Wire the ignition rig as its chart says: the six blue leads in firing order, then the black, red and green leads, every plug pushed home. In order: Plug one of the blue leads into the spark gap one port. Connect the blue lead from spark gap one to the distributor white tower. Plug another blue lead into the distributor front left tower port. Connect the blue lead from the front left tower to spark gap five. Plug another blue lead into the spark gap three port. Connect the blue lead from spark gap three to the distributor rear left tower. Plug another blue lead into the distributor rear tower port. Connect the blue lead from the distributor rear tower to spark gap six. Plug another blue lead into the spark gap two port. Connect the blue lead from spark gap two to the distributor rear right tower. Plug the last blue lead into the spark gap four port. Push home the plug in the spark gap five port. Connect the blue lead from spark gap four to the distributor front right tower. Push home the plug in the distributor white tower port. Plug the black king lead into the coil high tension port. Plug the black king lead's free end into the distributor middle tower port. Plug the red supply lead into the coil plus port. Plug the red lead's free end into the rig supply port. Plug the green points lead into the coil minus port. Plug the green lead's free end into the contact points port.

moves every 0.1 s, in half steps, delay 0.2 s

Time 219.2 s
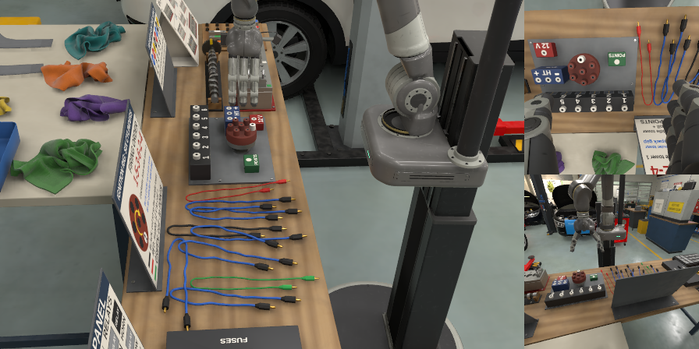C537 R491720653500600500502500400152t500408676i530590678m500590678r470590678e569605612

hold
Ri500503499r500503499
Ri500513494r500513494
Ri500520490r500520490
Ri500528482r500528482
Ri500522485r500522485
Ri500515489r500515489
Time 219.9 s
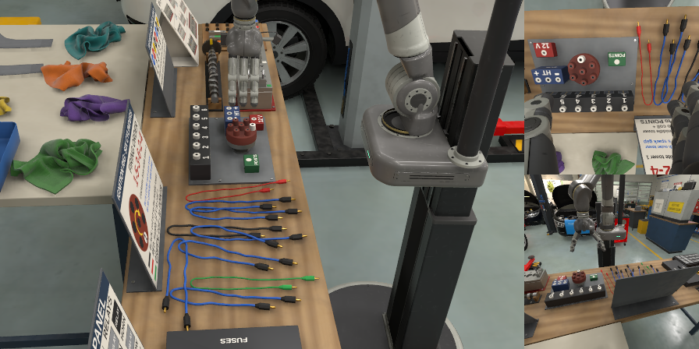C537 R491720653500600500502500400152t500408676i530605672m500590678r470605672e569605612

Ri500508494r500508494
hold
Rt500501500m500499500
R500500500500526500500t500509500m500491500
R500500500500568500500t500512500m500488500
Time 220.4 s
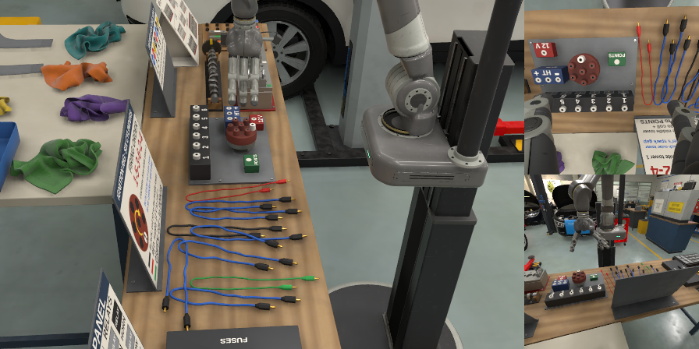C537 R491720653500600500502500400152t500407676i530624657m500590678r470624657e569605612

R500500500500594500500t500511500m500489500
R500500500500600500500t500509499m500490499
R500500500500602500500t500508499m500489499
R500500500500600500500t500507500m500489500
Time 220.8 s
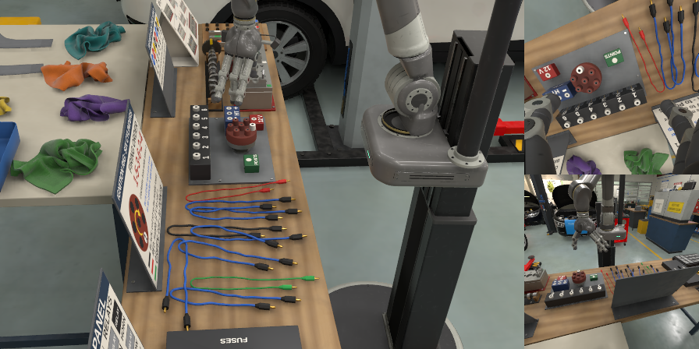C537 R491720653500600500460500409137t500418676i530624658m500579679r470624658e569605611

R500500500500600500500t500507500m500488500
R500500500500600500500t500507500m500487500e491504480
R500500500500600500500t500507500m500488500
R499500498500602500500t500508500m500488500
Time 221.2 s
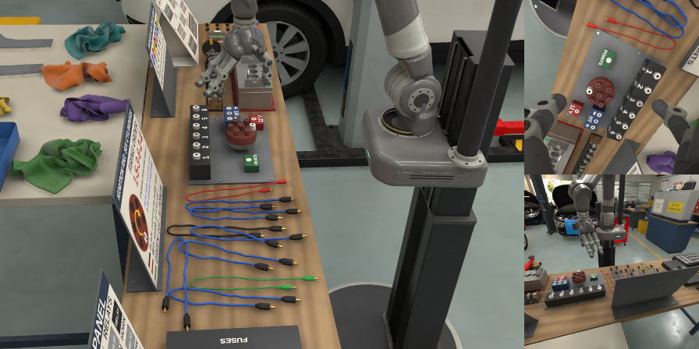C537 R491720653500600500407500464117t500426676i530624658m500566678r470624658e567606609

R502500499500604500500t500508500m500488499
R503500501500606500500t500509500m500488495
R500500500500592500500t500510500m500488489e489506474
R499500498500550500500t500510499m500487483
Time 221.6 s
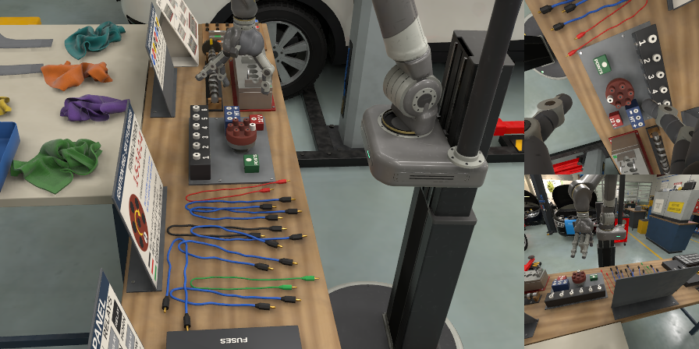C537 R491720653500600500409500541094t500434676i530624658m500551678r470624658e565607604

R499500498500514500500t500510500m500489487
Rt500509499m500489492
Rt500512493m500490498
Rt500512489m500494499 B500500501
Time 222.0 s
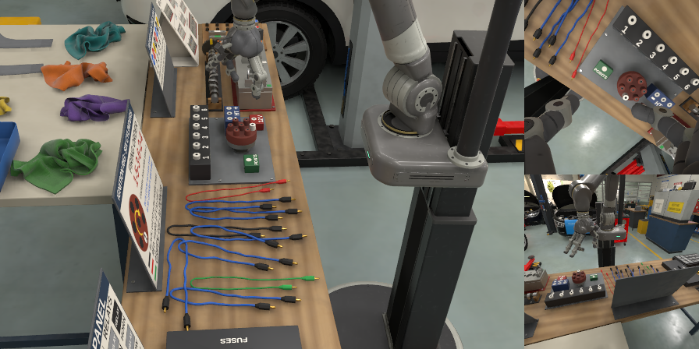C537 R491720652500600500435500576067t500444676i530624658m500534662r470624658e564608601

Rt500512485m500496500 B503500511
Rt500513487 B507500527
Rt500510491 B509500537
Rt500508496m500499500 B509500534
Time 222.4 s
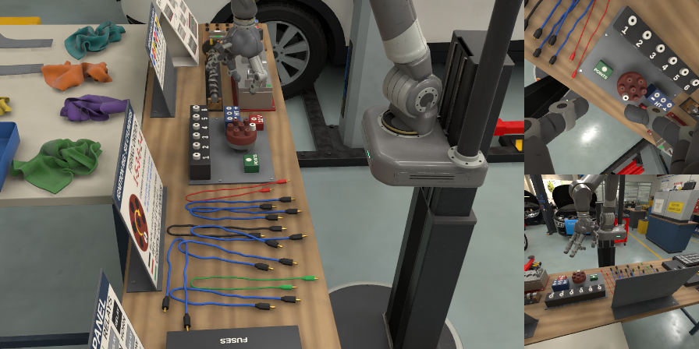C537 R491720651500600500433500575044t500459667i530624658m500526660r470624658e563608601

Rt500505499 B505500519
Rt500505501 B502500497
B502500476
R500500504 B504500459
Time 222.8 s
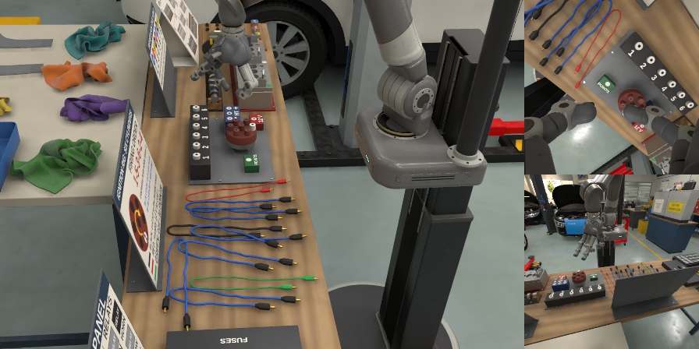C537 R484720639500600500427500568032t500470657i530624658m500525660r470624658e561608595

B505500446
R499500503 B505500439
R503498503 B505500440
B505500447
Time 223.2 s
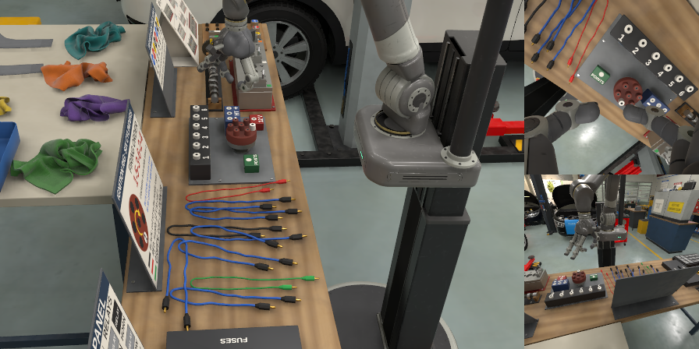C537 R486720653500600500435500576028t500473658i530624658m500525660r470624658e558608601

R499500498 B504500460
B502500477
hold
R500498496
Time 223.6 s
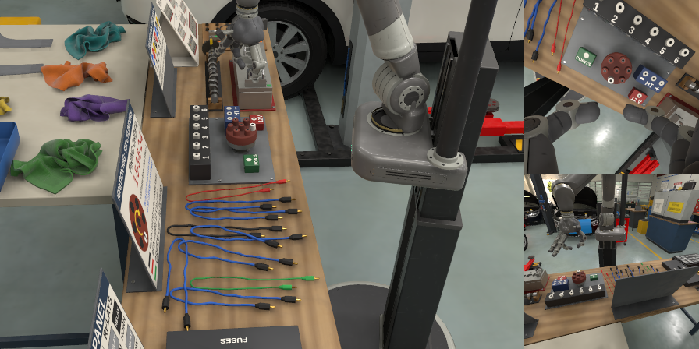C537 R493720673500600500448500585028t500473658i530624658m500525660r470624658e556608610

hold
hold
hold
hold
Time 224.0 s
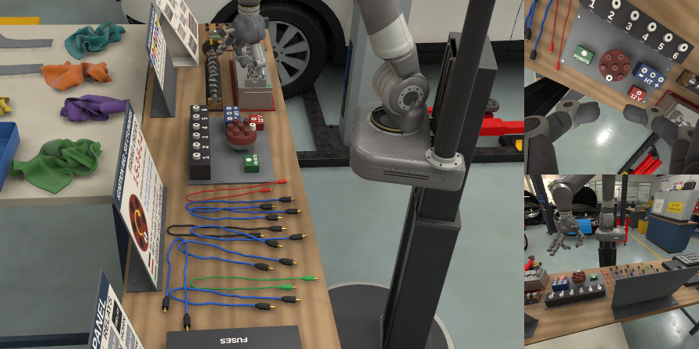C537 R494720674500600500449500586028t500473658i530624658m500525660r470624658e556607611

R500504500
R500516500e500516500
R500534500e500534500
R500546500e498544501
